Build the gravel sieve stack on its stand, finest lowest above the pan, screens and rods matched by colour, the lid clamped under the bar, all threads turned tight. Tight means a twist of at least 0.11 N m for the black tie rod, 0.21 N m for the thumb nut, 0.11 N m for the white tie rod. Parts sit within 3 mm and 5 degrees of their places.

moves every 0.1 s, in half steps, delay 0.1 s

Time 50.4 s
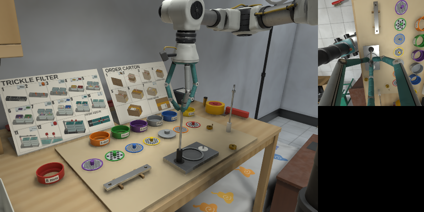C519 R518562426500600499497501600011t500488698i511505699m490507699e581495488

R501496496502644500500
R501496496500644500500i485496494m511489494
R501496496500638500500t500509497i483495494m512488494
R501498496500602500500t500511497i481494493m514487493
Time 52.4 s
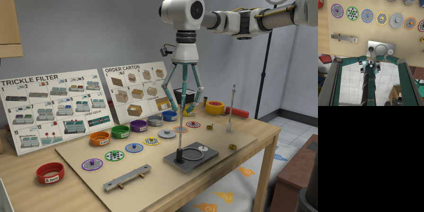C519 R518562426500600500594500535035t500476699i521512699m479512699e581497487

R501498496500492500500
R500504500492490500500
R501518504477492499500
R500536508463496498500
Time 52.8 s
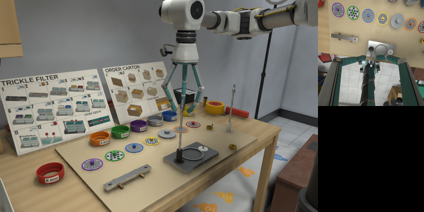C519 R518562426500600499593500538037t500475699i522513699m479512699e582498487

R501554512454498498500
R501570512452500498500
R499586513451500499500
R500602510451502499500
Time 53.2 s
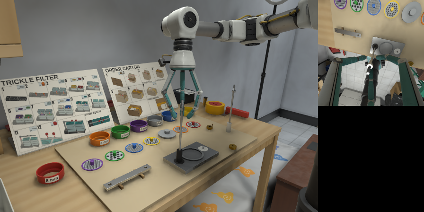C519 R518569426502597477592507539037t500475699i522513699m478512699e592504489

R500616510451502499500
R500622508459502499500e535568482
R499620504
R500608500488500501500
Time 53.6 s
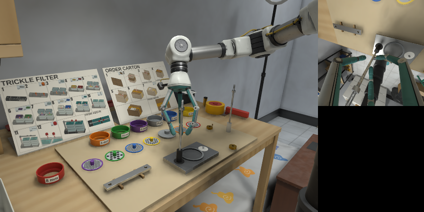C519 R518586427504587451592516535037t500475699i522513699m478512699e600516488

R501590496
R503564495
R502536498
hold
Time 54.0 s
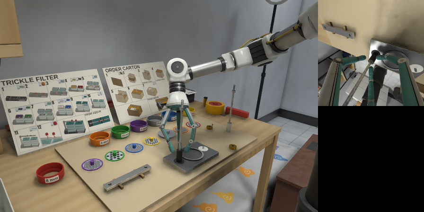C519 R518602427504584446592518534037t500475699i522513699m478512699e600523485

hold
Rt500505500i496497500m504498500
Rt500511500i491495500m509495500
Rt500512500i490494500m510495500
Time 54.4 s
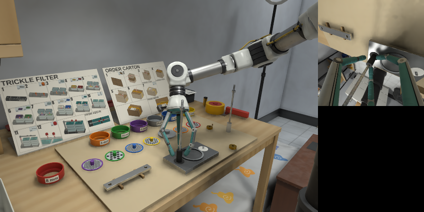C519 R518604427503585447592518534036t500476699i521512699m479512699e600523484

Rt500501500i499499500m501499500
Rt500504497i492495496m506496497
Rt500506497i490494496m508495496
R502496498500508500500t500510497i487492496m512493496
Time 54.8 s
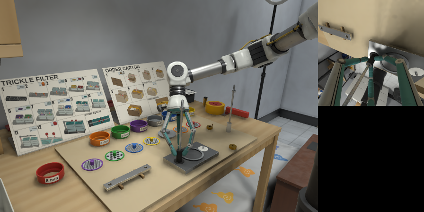C519 R518604427503585447592518534020t500485698i515509699m486508699e600523484

R503496497500524500500t500510498i486492496m513493496
R507496496500538500500t500511497i485491495m514492495
R509496496500548500500i483491494m515490494
R509496496500552500500t500512496i481491494m516489494
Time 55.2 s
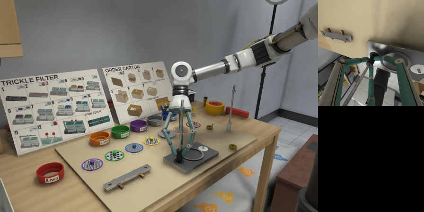C519 R518604427496585447596518522019t500486699i515508699m487508699e604523485

R509498496500552500500t500514495i479491492m516489493
R507498494500552500500t500515495i477490492m517488493
R507498494498552500500t500516494i476490491m518487492
R507496494498552500500t500517494i474490490m519485491
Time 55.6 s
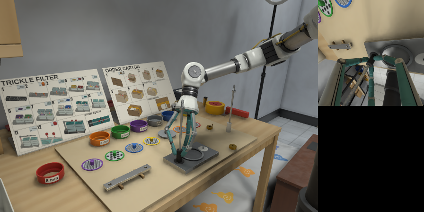C519 R518604427482585451598518494018t500486699i516507699m488509699e613522487

R507498494498552500500t500518493i472490489m520484490
R507498492500552500500t500519493i471490489m521483490
R507496492500552500500t500520492i469490488m521481489
R506496490500552500500t500521491i468491487m522479488
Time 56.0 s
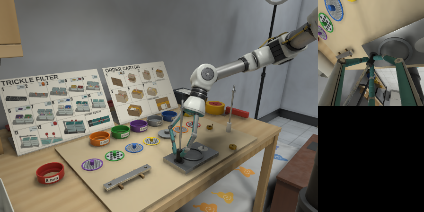C519 R518604427468585458592518466018t500486699i516505699m489510698e621520488

R506496490498552500500t500522491i466491486m523477487
R506496490498554500500t500523491i464491486m523476487
R506496490498554500500t500525490i462491485m524475486
R506498489498554500500t500526489i461491483m525474485
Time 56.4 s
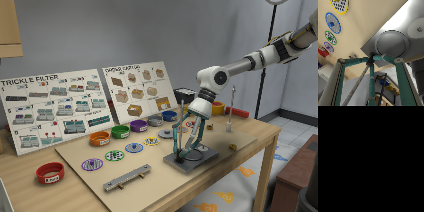C519 R518604427458585469579518442017t500486699i516505699m490510698e625519488

R504498489498552500500i460492483m524472485
R504498489498544502500e509510494
Ri461495484m522470485
R499496494500516500500
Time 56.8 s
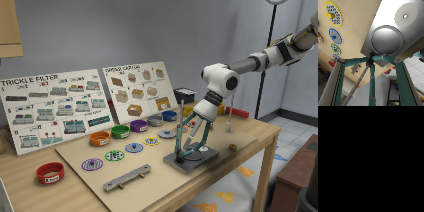C519 R519604427451585481561518423017t500486699i516503698m491511697e627521487

R499496494t501527489i460497485m520467486
hold
Rt501527489i461498485m520465485
hold
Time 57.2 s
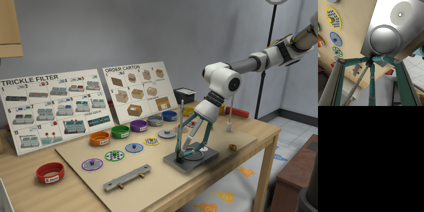C519 R519604427450585483558518420015t500486699i512505698m490511698e627522487

Rt501521492i476492491m520477489
Rt500507498i491499498m506491498
Rt500499500i501500500m499500500
Rt500499500i501501500m498500500
Rt500499500i501501500m498500500
Rt500499499i501502500m497500500
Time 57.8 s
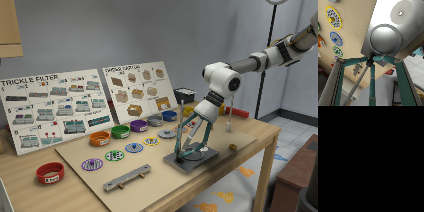C519 R519604427450585483558518420020t500483699i515505698m489513698e627522487

Rt500494499i503504500m494502500
Rt500492500i506507501m492502501
Ri506508501m493501501
R502500498t500497501i504504501m495499501
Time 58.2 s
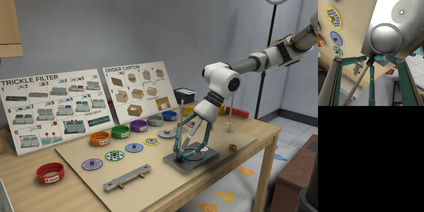C519 R518604426450585483557518420033t500477699i520510699m482514699e626522486

R502496498i501501501
R502480498
R502458498m499500500
R502428498
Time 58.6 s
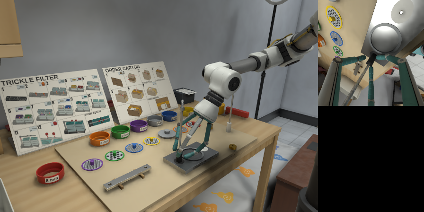C519 R518603426450585483558518420038t500475699i522513700m479513699e627522487

R499404496
R495386497505500487500
R492376493510500471500e424464519
R488376492513498458500
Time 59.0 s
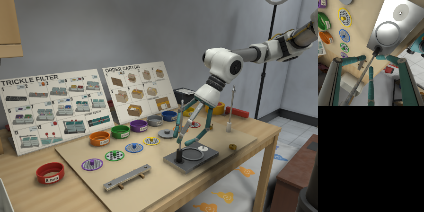C519 R518588427452586484558517420038t500475699i522513700m478513699e626517489

R488382490516498453500
R490396492518498451500
R490408492518500451500
R490426492518500451500
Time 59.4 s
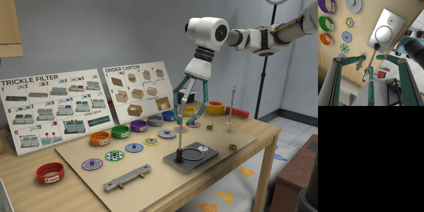C519 R518571426475597491561509422038t500475699i522513700m478513699e605513490

R490438492516500453500e374450476
R494442493513500466500e411438487
R498438498e451434499
R512426508505496493500e493426516
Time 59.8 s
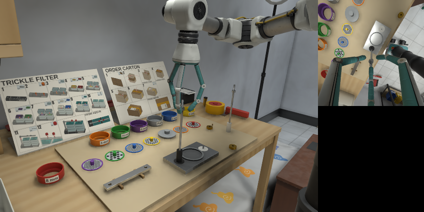C519 R518561426498600499563500422038t500475699i522513700m478513699e584506486

R527418523502490498500t500499500i501500500m499500500e526426527
R553434548500480500500
R576458567500472500500
R594480582500466500500
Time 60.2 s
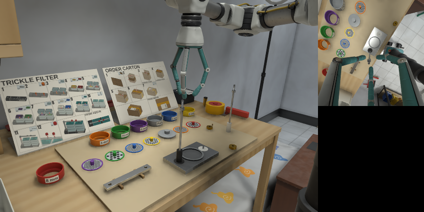C519 R523550431500600500567500426039t500474699i523513700m478513699e584494489

R602490590500462500500
R604494590500462498500
R602494590500462498500
R602494590500462498500
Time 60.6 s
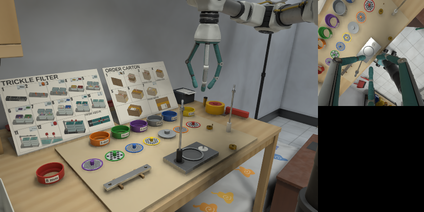C519 R539548446500600500581500441039t500474699i523513700m478513699e607491495

R602494590500462500500
R602494590502460500500
R602494590502460500500
R600494591502460500500
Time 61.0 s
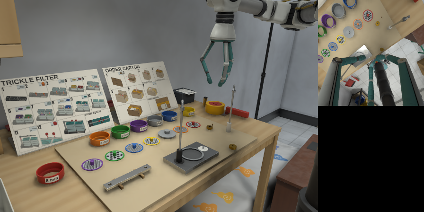C519 R555548461500600500592500460039t500474699i523513700m478513699e633488495

R598496593500462500500
R593502598500460500500
R586508602502460500500
R574520607502460500500
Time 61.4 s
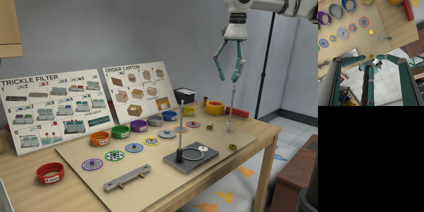C519 R570548477500600499598500481039t500474699i523513700m478513699e656482489

R560526608502462500500
R543528593500468500500
R528522572502474500500
R515514542
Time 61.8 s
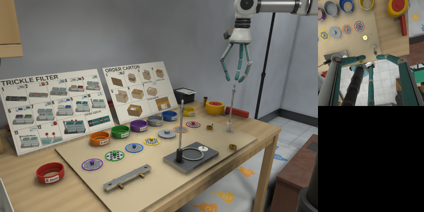C519 R580552493500600499600500501039t500474699i523513700m478513699e668478483

R508506517502492500500
R503500503
hold
hold
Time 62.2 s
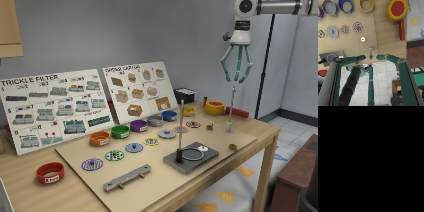C519 R581554497500600500600500506039t500474699i523513700m478513699e669477482

hold
R499514496
R499534496
R501562496
R501582496
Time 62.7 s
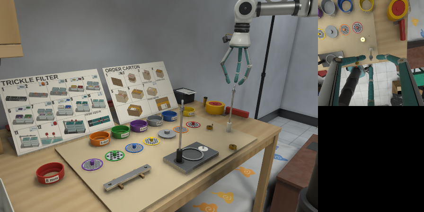C519 R581557497500600500600500506039t500474699i523513700m478513699e669478482

R501594496
R501600496
R499600496
R500600498t500503500i497499500m502499500
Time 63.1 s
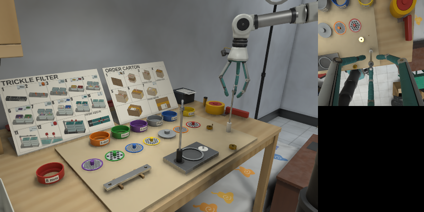C519 R581572497500600500600500506039t500474699i523513700m478513699e667479483

R501594496t500505500i495498500m504498500
R502584498t500505500i495498500
R501570496t500502499i497498499
R501554496t500507498i491494497m509495497
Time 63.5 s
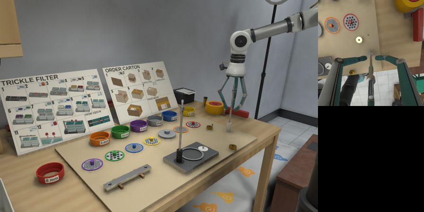C519 R581587497500600500600500506030t500479699i518511700m481511699e664482485

R501534496t500502499i497498499m502499499
Rt500506499i493496498m507496498
Rt500497502i505503502m496502502
hold
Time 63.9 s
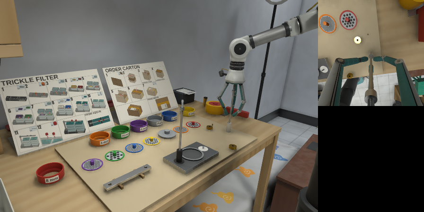C519 R581593497500600500600500506017t500484698i512507697m487508698e662484486

hold
R502502498t500503500i498499500m502499500
R503506497t500505500i496498500m504498500
R503510497i496498500
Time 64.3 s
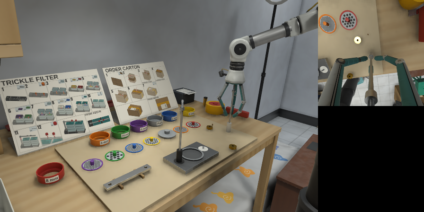C519 R581594497500600500600500506023t500482700i516509699m484509699e662484486

R503510497t500503499i497498499m503498499
R501508496t500508497i490494497m510494497
Rt500501500i499500500m501499500
Rt500498501i502501501
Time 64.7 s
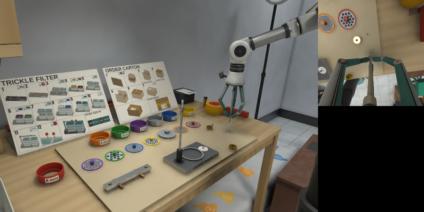C519 R582595497500600500600500506007t500490698i508505698m492505698e662485486

Rt500497501i502501501m498501501
Rt500506498i492495497m508496497
Rt500502500i499499500m501500500
Rt500503501i498499501m502499501
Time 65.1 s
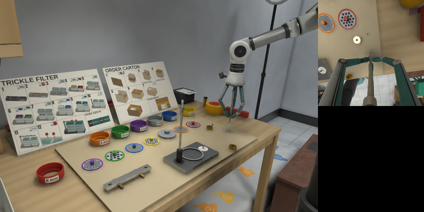C519 R582596497500600500600500506006t500490698i507504698m493504698e662485486

Rt500501500i498499500m502499500
Rt500509497i488493496m512493496
Rt500515493i481489491m518489491
hold
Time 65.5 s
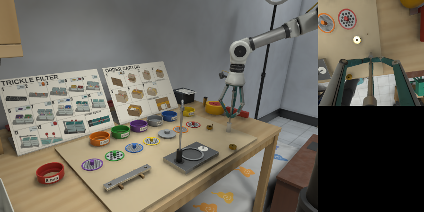C519 R582596497500600500600500506003t500491699i506504699m494504698e662485486

Rm517490492
Rt500513495
hold
Rm516489492
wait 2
R502476498
R496452493500498500500
R479434472500490500500
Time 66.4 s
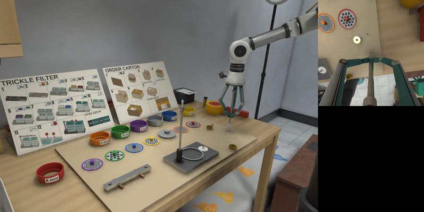C519 R582594497500600500600500506002t500492698i506504698m494504698e662485486

R457432442500480500500
R434452412500470500500
R418474395500462500500e439530528
R412492386500458500500e417538531
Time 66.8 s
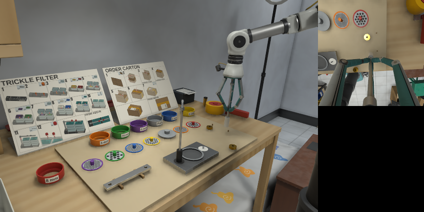C519 R575585488500600500599500517002t500492698i506504698m494504698e661484486

R409498383500458500500
R408500381500458500500
R408500379500456500500i483489492m516488492
R408500381500456500500
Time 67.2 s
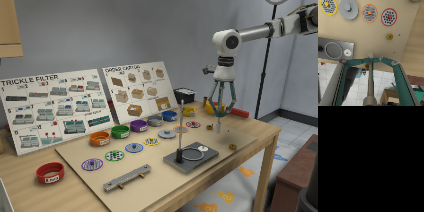C519 R560585470500600500592500540002t500492698i506504698m494504698e646491492

R414500386500458500500
R427500401500466500500e393534505
R444500422500474500500
R467498452500484500500
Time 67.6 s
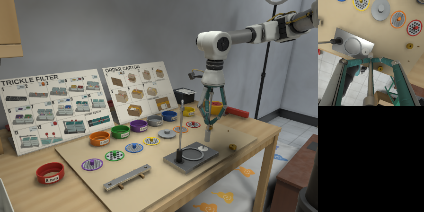C519 R546586453500600500581500559002t500491698i506503698m494503698e625499494

hold
hold
Rt500512496i484488492
hold
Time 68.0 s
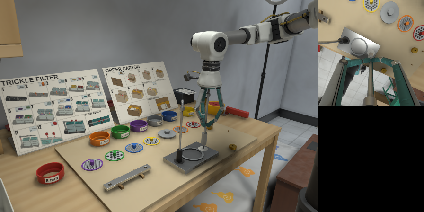C519 R543586449500600500578500563002t500491698i506503698m494503698e618501494

hold
R500506498
R500512498
R500514498
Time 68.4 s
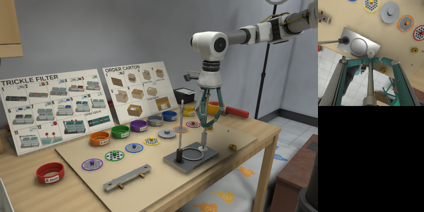C519 R543586449500600500578500563002t500491698i506503698m494503698e618501494

R500510498
R500508498
R502508498
R502508498
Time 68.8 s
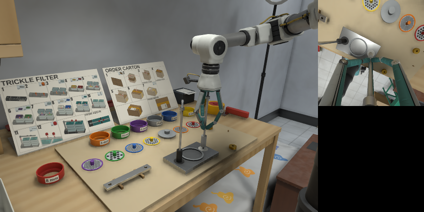C519 R543589449500600500578500563002t500491698i506503698m494503698e618502494

R502506498
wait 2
R502498498
R504492499
hold
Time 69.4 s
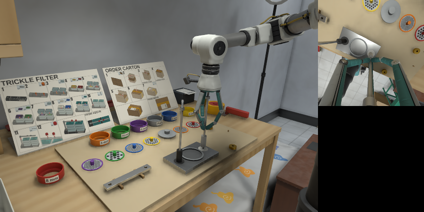C519 R543589449500600500578500563002t500491698i506503698m494503698e618502494

R502496498
R501502496
R499508496
hold
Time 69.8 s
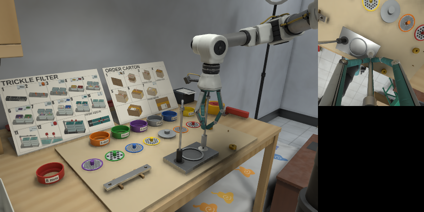C519 R543588449500600500578500563002t500491698i506502698m494503698e618502494

hold
hold
hold
R501502496
R501506496500506502500
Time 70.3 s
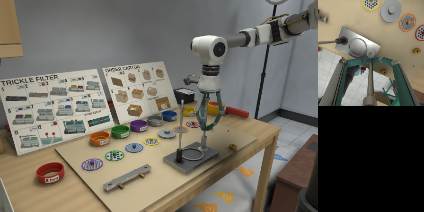C519 R543590449500600500578500563002t500491698i506503698m494503698e618502494

R501506496500544502500
R501502496500586500500
R501498496500620500500
R501498496500636500500e510506498
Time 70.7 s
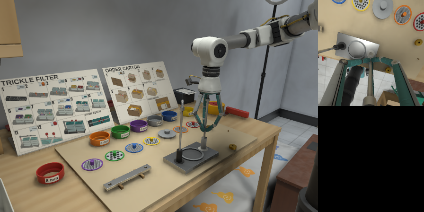C519 R544591449500600500592500540002t500491698i507502698m495504698e619503494

R501498496500642500500t500513495i482491491m514487492
R499498496500644500500
R499498496502644500500i481493491m512486492
R499498496502644500500
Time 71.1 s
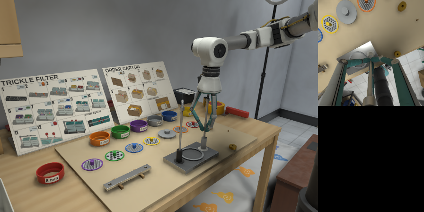C519 R543591449500600499593500464002t500491698i507501698m496504698e619505493

R499496496502644500500
R499496496500644500500i481493491m512485492e512510497
R499496496500644500500
R499496496500644500500
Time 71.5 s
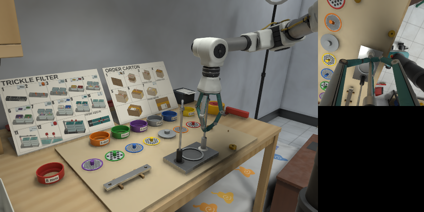C519 R543591449500600500540500408002t500491698i507501698m495504698e620508492

R499496496500644500500
R500496498500644500500e507508496
R500496498500644500500
R500496498500638500500i481494491m513484492
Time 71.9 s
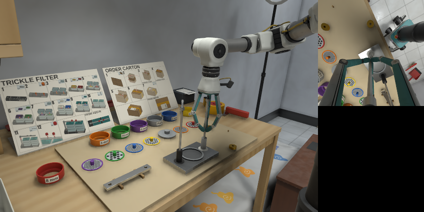C519 R543591449500600500463500407002t500491698i507501698m495504698e620510492

R500496498500600500500
R502496498500558500500
hold
hold
